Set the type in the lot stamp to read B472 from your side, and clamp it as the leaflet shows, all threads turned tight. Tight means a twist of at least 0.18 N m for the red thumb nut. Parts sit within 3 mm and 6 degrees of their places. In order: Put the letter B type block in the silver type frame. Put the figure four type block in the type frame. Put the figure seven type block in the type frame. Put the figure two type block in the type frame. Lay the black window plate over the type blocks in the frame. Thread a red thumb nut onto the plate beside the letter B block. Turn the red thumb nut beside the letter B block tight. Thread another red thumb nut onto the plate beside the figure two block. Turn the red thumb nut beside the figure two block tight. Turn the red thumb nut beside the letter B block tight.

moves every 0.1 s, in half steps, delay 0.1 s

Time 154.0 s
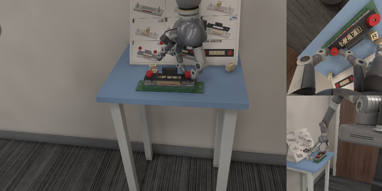C534 R526602425500600500447500585025t500474676i530625657m500523678r470625657e489454380

Rt500504499i500499501m500493498r500499501
R500500500500502500500t500505498i500495504m500491497r500496504
R500500500500510500500t500508498i500493506m500488496r500494505
R500500500500540500500t500508497i500493506m500487495
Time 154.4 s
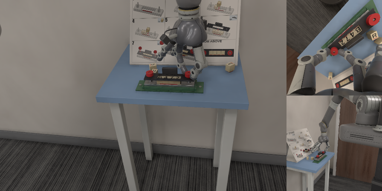C534 R526602425500600500449500586022t500476676i530622659m500521678r470623659e489454380

R500500500501572498500t500509497i500494505m500486495
R500500500501586498500t500509497i500495504m500485495r500495504
R500500500500590500500t500510497i500495503m500485495r500494504
R500498500500590500500t500511496i500496503m500484494r500494504
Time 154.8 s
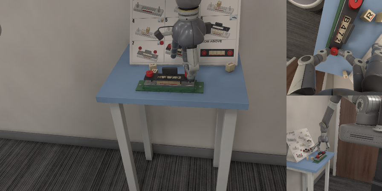C534 R526602425500600500501500600020t500477676i530615665m500520678r470617663e486453384

R500498500500584500500i500497502m500483494r500496503
R500500500500566500500t500512496i500497502m500482493r500497502
R500500500500544500500t500513495m500481492r500497502
R500500500500522500500t500514495i500497502m500480492r500497502
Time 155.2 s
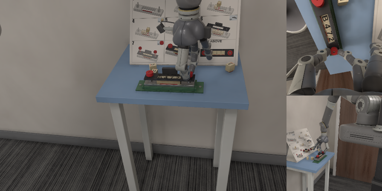C534 R526602425500600500554500584020t500477676i530611667m500520678r470611667e482452390

Rm500479492r500498501
Rt500515494i500497502m500478491r500498501
Rt500516494m500477491r500498501
R500500500500504500500t500517494i500497501m500476490r500498501
R500500500500520500500t500517493i500498501m500475489r500498502
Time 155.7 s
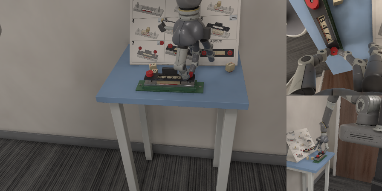C534 R526602425500600500559500581019t500477676i530608670m500520678r470608669e482452391

R500500500500534500500t500518493i500498501m500473489r500497502
R500498500500526500500
Rt500520492i500498502m500471487r500497501
hold
